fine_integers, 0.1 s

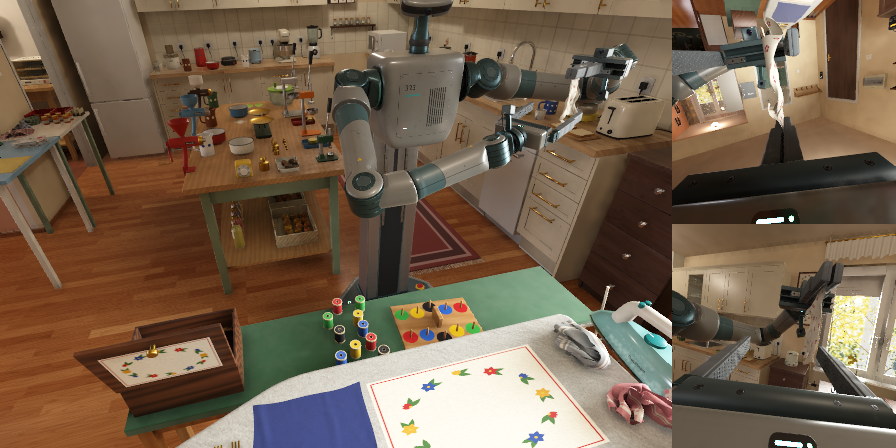R 416 243 1331, -33 92 20, 94 34 0, 124. L 470 218 1444, 35 -94 0, 94 35 0, 2. Base. Camera 1242 -607 1633, -82 21 -54, 27 96 -3
41578,24309,133089,-8284,-11807,-10156,12365,47003,21788,144369,9401,13569,-9467,220,0,0,0

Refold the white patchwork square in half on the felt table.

42006,23578,134048,-7057,-10036,-10731,12365,46996,21828,144375,9394,13565,-9472,0,5,-2,0
